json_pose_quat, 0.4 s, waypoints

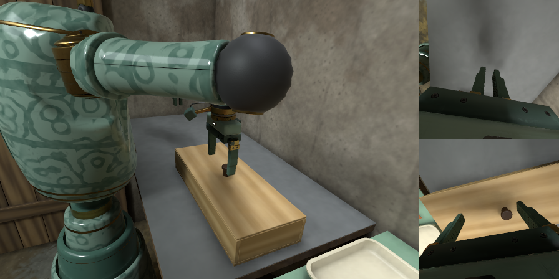R 349 -236 960, 0 0 -100, 2 100 0, 110. L 391 290 986, 1 -1 -100, 100 8 1, 16. Base. Camera 76 -746 1263, 39 83 -39, 91 -41 3
{"right": {"position": [0.349, -0.236, 0.960], "rotation": [0.000, -0.008, -1.000, 0.001], "gripper": 0.110}, "left": {"position": [0.391, 0.290, 0.986], "rotation": [0.004, 0.678, 0.735, 0.000], "gripper": 0.016}, "base": [0.000, 0.000, 0.000]}

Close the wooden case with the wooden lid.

{"right": {"position": [0.303, -0.279, 0.965], "rotation": [0.003, -0.008, -1.000, 0.002]}, "left": {"rotation": [0.004, 0.678, 0.735, 0.001]}}
